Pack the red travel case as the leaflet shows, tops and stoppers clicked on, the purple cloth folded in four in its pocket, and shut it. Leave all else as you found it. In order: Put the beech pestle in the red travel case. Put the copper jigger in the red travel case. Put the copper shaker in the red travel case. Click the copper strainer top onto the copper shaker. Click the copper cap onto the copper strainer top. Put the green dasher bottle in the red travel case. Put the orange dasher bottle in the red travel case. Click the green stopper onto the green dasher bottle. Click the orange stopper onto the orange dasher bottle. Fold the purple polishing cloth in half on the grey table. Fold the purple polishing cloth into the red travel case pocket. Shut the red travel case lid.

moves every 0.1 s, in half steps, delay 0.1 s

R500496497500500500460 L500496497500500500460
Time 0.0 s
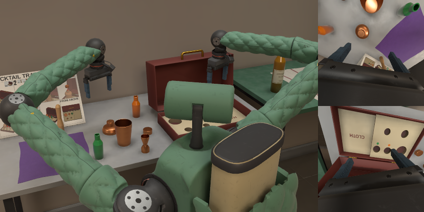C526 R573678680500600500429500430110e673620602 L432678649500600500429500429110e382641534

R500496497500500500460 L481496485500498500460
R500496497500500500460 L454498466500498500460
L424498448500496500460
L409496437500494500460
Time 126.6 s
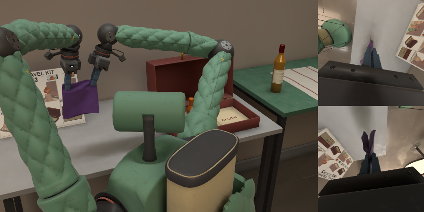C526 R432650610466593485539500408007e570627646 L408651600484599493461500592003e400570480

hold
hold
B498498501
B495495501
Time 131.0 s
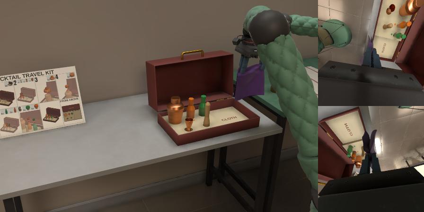C526 R617650657466593485539500408007e754627692 L593651646484599493461500592003e584570526

hold
hold
hold
hold
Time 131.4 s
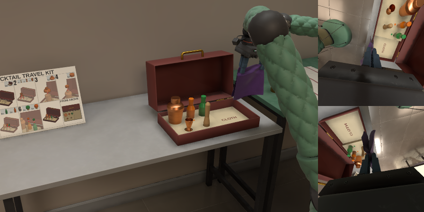C526 R617650656466593485539500408007e755627692 L593651646484599494461500592003e584570526

hold
hold
hold
hold
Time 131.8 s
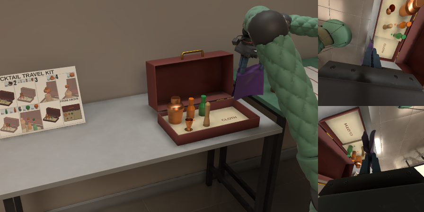C526 R617650656466593485539500408007e755627692 L593651646484599494461500592003e584570526

hold
hold
hold
hold
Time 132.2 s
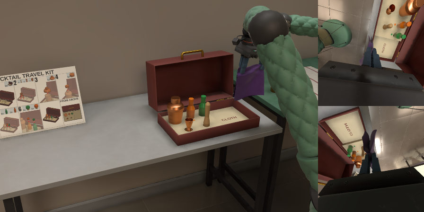C526 R617650656466593485539500408007e755627692 L593651646484599494461500592003e584570526

hold
hold
hold
hold
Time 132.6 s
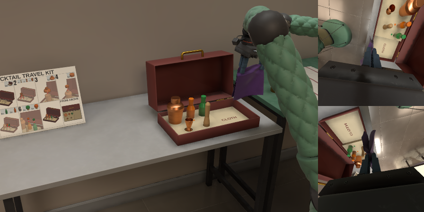C526 R617650656466593485539500408007e755627692 L593651646484599494461500592003e584570526

hold
hold
hold
hold
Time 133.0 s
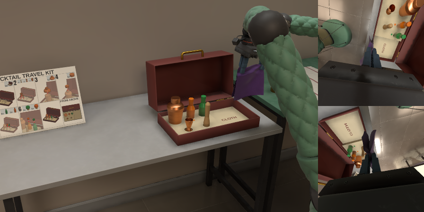C526 R617650656466593485539500408007e755627692 L593651646484599494461500592003e584570526

hold
hold
hold
hold
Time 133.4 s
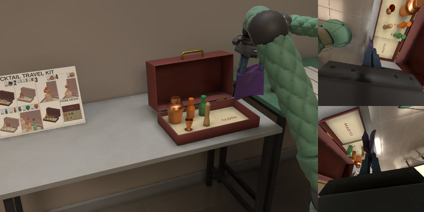C526 R617650656466593485539500408007e755627692 L593651646484599494461500592003e584570526

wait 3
R505524493 L505524493
R509552489 L509552489
R512576487 L511576485
R514580485 L512582484
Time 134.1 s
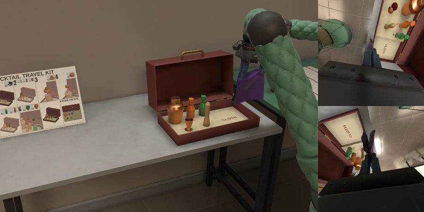C526 R618658655466593485539500408007e756629692 L594658645484599494461500592003e583570527

R514588482e512546516 L514588482
R514586482e509546516 L514584482
R514586482e511544515 L514586482
R514586482e512542513 L514588482500498500500
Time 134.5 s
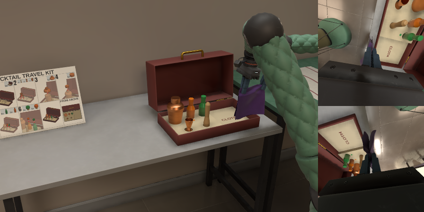C526 R620676653466593485539500408007e759637695 L597677642484599493461500592003e582573530

R514586482 L512586484
R510578491501498501500 L509580489
R498566518 L496568517
R479546551 L479546551
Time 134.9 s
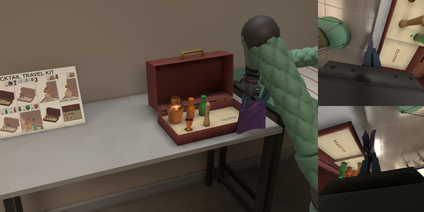C526 R623694651465593485540500408007e761644697 L599695640484599493460500592003e581576536

R465528577 L465528577
R460518587e478512512 L460520587
R461516591e477514513 L458518591501500501500
R462522590 L461522588e478576581
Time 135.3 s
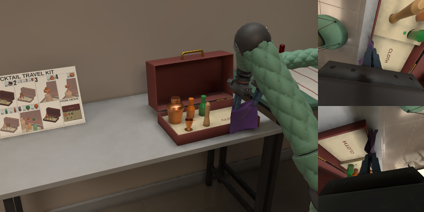C526 R615701667466593485540500408007e758647698 L592701657485599492460501592003e579585549

R463532587 L463532587e464590580
R463542581 L463542581e453604577
R466552576 L465554575e456610574
R469562571 L468564569e458618573
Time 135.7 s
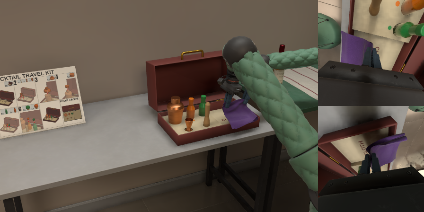C526 R608709685466593485540500408007e753648701 L584709675484598492460501592003e573600563

R474568561 L474570561e465616566
R477568553e460502512 L476570551e470614559
R482560537e460488506 L482560537e472602547
R490542522501502501517e469488504 L489544521501500501521e484576536
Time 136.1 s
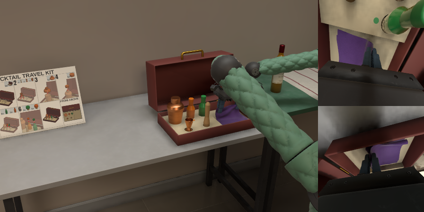C526 R602724698465593485540500408007e747650703 L578724688484598492460501592003e565620574

R497518508e480498505 L495520507
L501504501
hold
R500492497 L500494497
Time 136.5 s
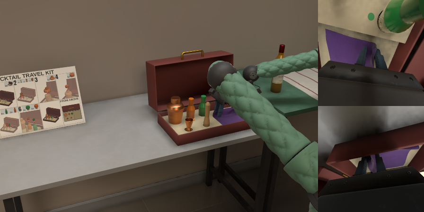C526 R602728700465592485539500408024e744648703 L578728690484598493460500592024e563628577

R499472499 L499472499
R500448494 L500448494
R508442479503500500500 L507440481503500500500
R516454464506500500495 L515452465505500503495
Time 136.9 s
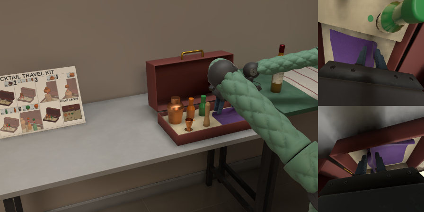C526 R601722700465592486539501408024e745647703 L578722690484598493460500592024e563625576

R516484458508500503500 L516484458508500503500
R515510463510500505495 L515512463511500503500
R507536483510500505500 L507536483511500503500
R497542505511500503495 L497542505510500505500
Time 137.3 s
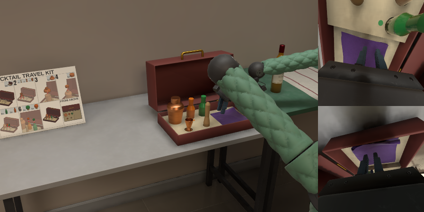C526 R605720693463592491539507408016e749646701 L581721682481598500460493592024e561618569

R487536530510500505500e481514509 L486534529508500503500
R481520544508500503497e474510510 L481520544508500503495
R477508553508500503500e471508510 L477510553510500505500
R478498547508500503497e471498507 L479502548510500505495
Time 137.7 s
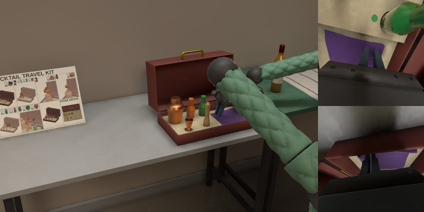C526 R602727700460592497539514409006e747648702 L578728690479598505461487591014e562622572

R489470523505500503500e487492501 L487470522
R500436497e502488496 L502436496501500501497
R510422481e507486493 L508420482501500501500
R510430478e506488495 L510428481501500501497
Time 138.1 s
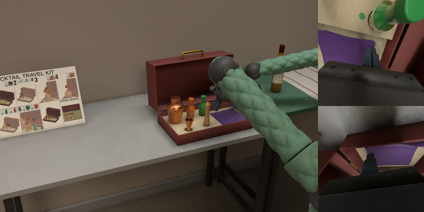C526 R600720704459591500539517409000e746646702 L576721694477597508461483590002e563621573

R504458486 L505458488
R499484496 L500484494
hold
R501498499
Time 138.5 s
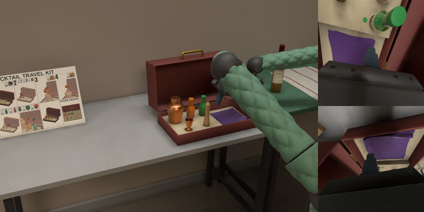C526 R600713702459591500539517409000e748644701 L577713692477597509461483590000e564616570

hold
hold
R502494496 L502496496
R503494497 L504494496
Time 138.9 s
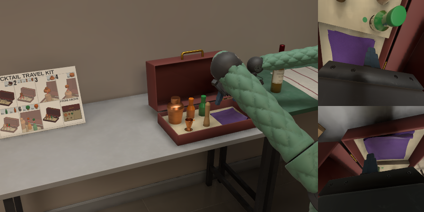C526 R601713702459591500539517409000e749644701 L577713692477597509461483590000e564616570

hold
R503496497
hold
hold
R500464497501500499540 L500468494
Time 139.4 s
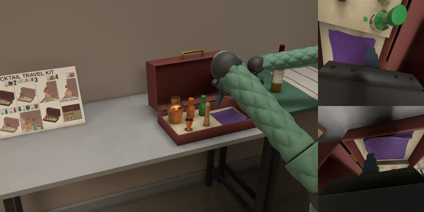C526 R601713702459591500539517409000e749644701 L577713692477597509461483590000e564616570

R499432499 L502442485
R492402500499500499500 L507436451
R486396499497500497500e473466494 L515450417
R480390502497500494500e466462495 L513458400
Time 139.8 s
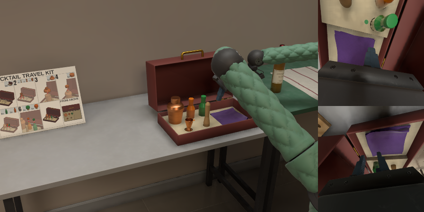C526 R601702703460591500539517409040e749640699 L578705688477597509461482590000e564610565

R479390503497500494500e459458493 L507462397499500499540
R478388506497500494500e458456492 L497462398
R480388505497500494500 L486458397
R480388505497500494500 L474454399
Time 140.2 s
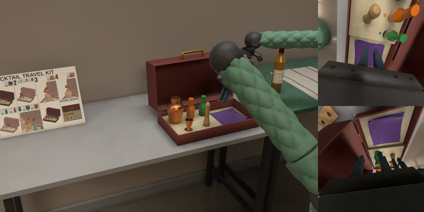C526 R596679704463593498539514409040e743631697 L579697668477597509461482590026e559599548

R481388503 L464456403
R480386505497500497500 L459456406
R478390506497500494500 L454456407e471484413
R464398511496502493500 L447456411e472488415
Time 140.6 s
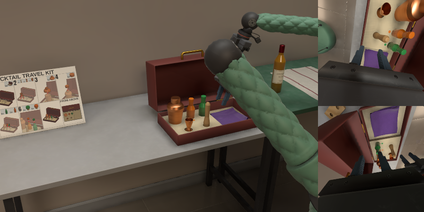C526 R592657705466594496540510409040e736620693 L572689648477597509461482590040e552592528

R448410514497502494500 L442458415500500500500
R426436523497500494500 L436460423
R409460530497500494500 L429458427
R399488534497500494500 L420460435
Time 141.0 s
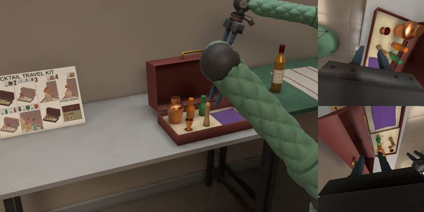C526 R582639709470595493540506408040e721610689 L561680631477597509461482590040e547589507

R400506536499500496500 L421464442
R402520534499500496500 L430466452e480514454
R408526532499502496500 L447474464
R422528527e384536499 L469482480
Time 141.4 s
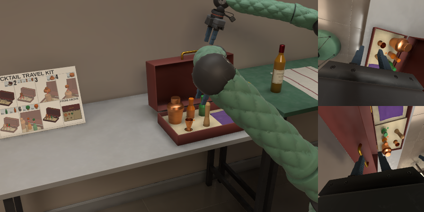C526 R561639716474596491540502408040e696608687 L545673619477597509461482590040e542591491

R442524519499500499500e409556512
R471514510e441550515
R490506504
hold
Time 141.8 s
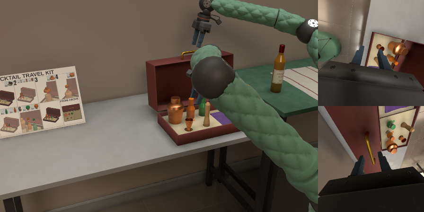C526 R548644721477597489540500408040e681615688 L540672617477597509461483590040e541592488

hold
hold
hold
L499500499
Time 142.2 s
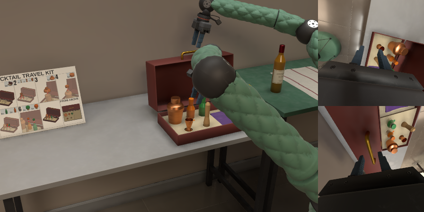C526 R548644721476597490540500408040e680615688 L541671617477597509461482590040e541592488

R500500500 L499502501
hold
hold
hold
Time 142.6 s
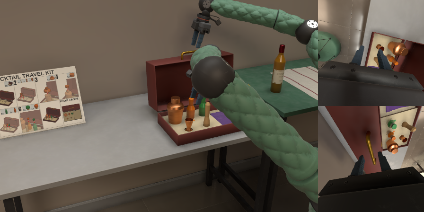C526 R548645722476597490540500408040e680616688 L540672618477597509461483590040e541592489

R496516493500502500500
R492536491
R489546491
R489538494
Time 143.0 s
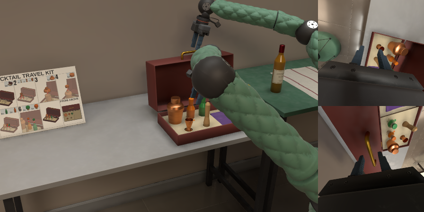C526 R547649721476597490539500408040e680617689 L540672617477597509461482590040e541592489

R495524494
hold
hold
R500494494500500500495
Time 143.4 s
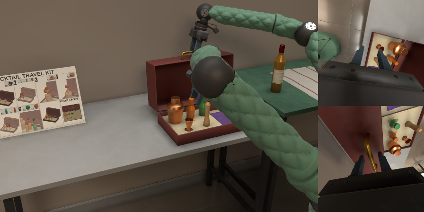C526 R545655721476597490539500408040e680619690 L540672618477597509461483590040e541592489

L500498497
R500498497500500500495
hold
R501496499501500499495
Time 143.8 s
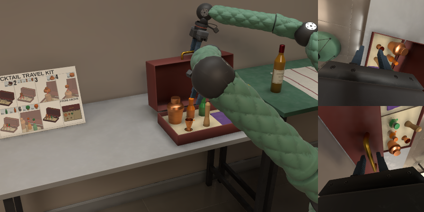C526 R545655720476597490539500408031e680619690 L540672618477597509461483590040e541592489

hold
R500494494500500500495
hold
R500496497501500501495
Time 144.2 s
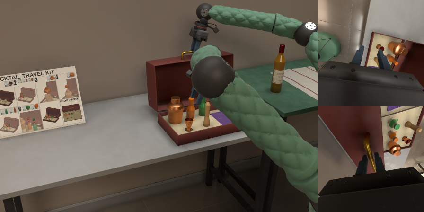C526 R545654720477597490539500408021e680618690 L540672618477597509461483590040e541592489

hold
R503496495
R507494483501500499500
R513490470504500499500
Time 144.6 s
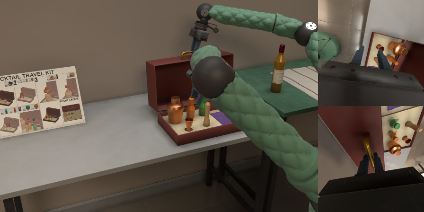C526 R545654720476597490539501408016e680618690 L540672618477597509461483590040e541592489

R523486447508500500500
R531484427511500501500e528484499
R538488410513500499500e534482496
R541494402514500498500e534478493
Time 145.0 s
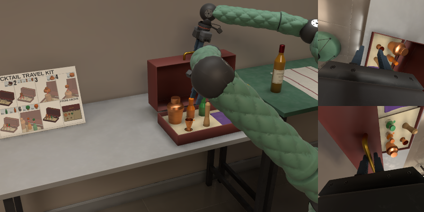C526 R549653712476597496539505408017e687614690 L540672618477597509461483590040e541592489

R541504399516500499500
R542512400516500499500
R543520398514502498500
R541528402514502498500
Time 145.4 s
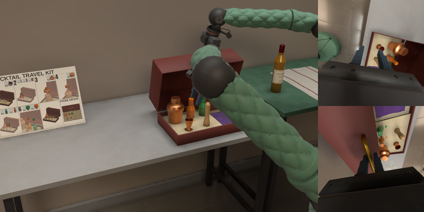C526 R558653692476597507539516409017e698608687 L540672618477597509461483590040e541592489

R538536407514502498500
R539544409514500498500e508486491
R537550413514500501500e498508504
R536556417514502501500e489520515
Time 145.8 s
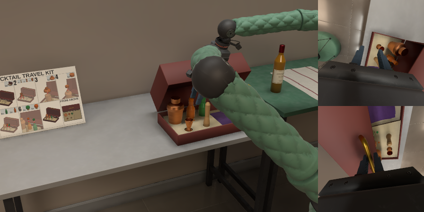C526 R566661673477596518538525411017e703602684 L540672617477597509461483590040e541592489

R534564424516502499500e480512507
R531570429514502498500e472502498
R529578431514502498500e462522512
R526578439516502499500e454528514
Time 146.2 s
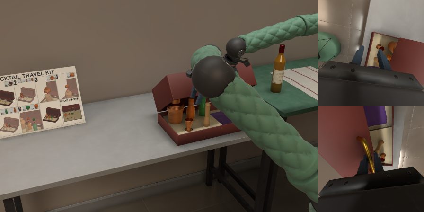C526 R573675658478593529536535414017e703603684 L540672618477597509461483590040e541592489

R523584447514502501500e447516504
R521588452514502501500e441510497
R516582461513502499500e438534512
R513574470511502498500e439546519
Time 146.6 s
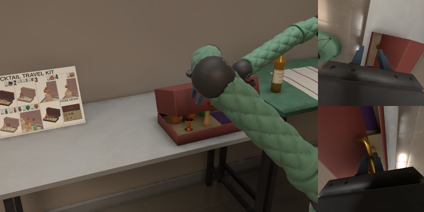C526 R577692647478589539535545418016e694606685 L540672618477597509461483590040e541592489

R508558482508502500500e451534511
R506548486507502502500e457520503
R505534490506502500500
R505526493504502499500
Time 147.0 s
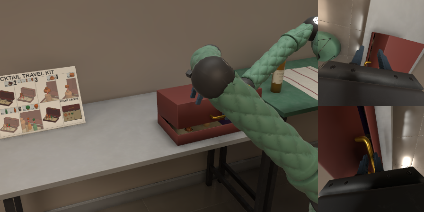C526 R579706642479586545534550420017e685612687 L540672618477597509461483590040e541592489

R503516495
R502512496503500500500
R503508497
R503506497e487516506
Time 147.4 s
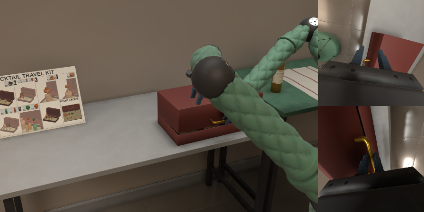C526 R580711641479585548533552421017e681612687 L540672617477597509461483590040e541592489

R501504499e488518508
R501502499e488518505
R501502499503502500500e486516505
R501504499
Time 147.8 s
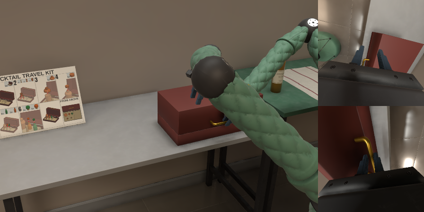C526 R580713641479585548533552422017e680614687 L540672617477597509461483590040e541592489

hold
hold
hold
hold
hold
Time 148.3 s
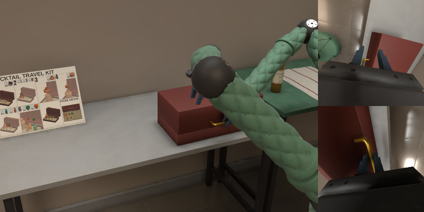C526 R580713641480585549533553422016e680615688 L540672617477597509461483590040e541592489

R500498497500500500510
hold
hold
hold
R503486492
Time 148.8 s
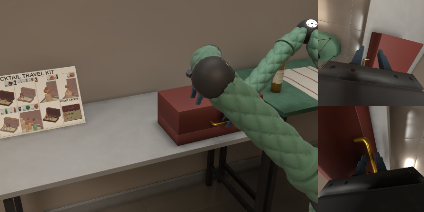C526 R580714641480585549533553422026e679615688 L540672617477597509461483590040e541592489

R510466481e503496497
R513448472500500500524e507488493
R513440472e510482491
R508430479e513474488
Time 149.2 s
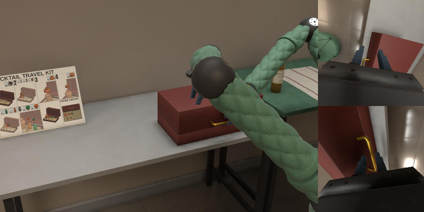C526 R582707638480585549533553422026e681612687 L540672617477597509461483590040e541592489

R506414486e523470487
R503408492e528472489
R503422495e522480491
R503448497
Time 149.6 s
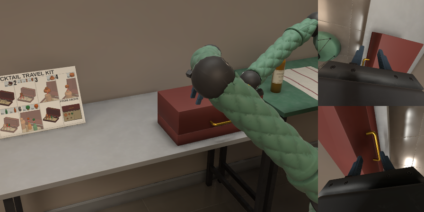C526 R583690635480585549533553422050e687605683 L540672617477597509461483590040e541592489

R500476500
hold
hold
hold
